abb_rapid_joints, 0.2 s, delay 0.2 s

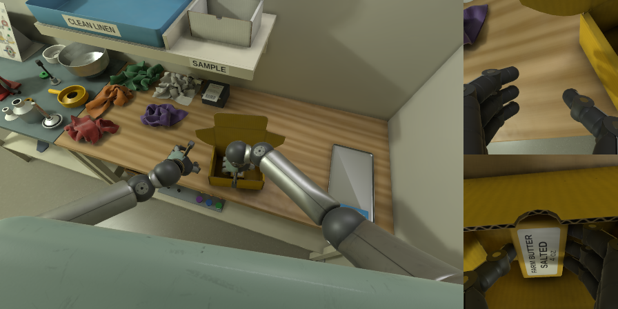R joints 29 3 -53 69 -38 -70 -4, 529 44 48, 28 1 -96, -5 100 -1, 53, tips 0 -36 145, 23 35 146, 0 34 146, -23 34 146. L joints 3 46 -46 110 6 -55 116, 510 243 106, 64 4 -76, -36 -87 -34, 50, tips 0 35 145, 23 -33 147, 0 -33 146, -23 -32 146. Torso joints 927. Base. Head 8 59. Camera 121 12 838, 51 7 -86, 15 -99 0
T_ROB_R: MoveAbsJ [28.8,2.6,-53.0,69.0,-38.0,-70.5,-4.2], vmax, fine, tool0;
T_ROB_R: g_MoveTo 52.8;
T_ROB_R: Set_thumb [0.0,-36.3,144.9];
T_ROB_R: Set_index [23.0,34.9,146.3];
T_ROB_R: Set_middle [0.0,34.3,146.3];
T_ROB_R: Set_ring [-23.0,33.7,146.5];
T_ROB_L: MoveAbsJ [2.5,45.7,-45.8,109.6,6.1,-54.7,116.4], vmax, fine, tool0;
T_ROB_L: g_MoveTo 49.9;
T_ROB_L: Set_thumb [0.0,34.8,144.7];
T_ROB_L: Set_index [23.0,-32.9,146.6];
T_ROB_L: Set_middle [0.0,-32.8,146.3];
T_ROB_L: Set_ring [-23.0,-32.4,146.1];
Set_torso [927.3];
Set_base [0.0,0.0,0.0];
Set_head [8.4,58.9];

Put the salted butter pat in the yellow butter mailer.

T_ROB_R: MoveAbsJ [28.9,2.5,-53.2,68.8,-37.8,-70.2,-4.2], vmax, fine, tool0;
T_ROB_R: Set_thumb [0.0,-37.3,144.9];
T_ROB_L: g_MoveTo 50.3;
T_ROB_L: Set_thumb [0.0,35.3,145.5];
T_ROB_L: Set_index [23.0,-33.3,146.6];
T_ROB_L: Set_middle [0.0,-33.2,146.3];
T_ROB_L: Set_ring [-23.0,-32.8,146.2];
Set_base [0.0,-0.1,0.0];
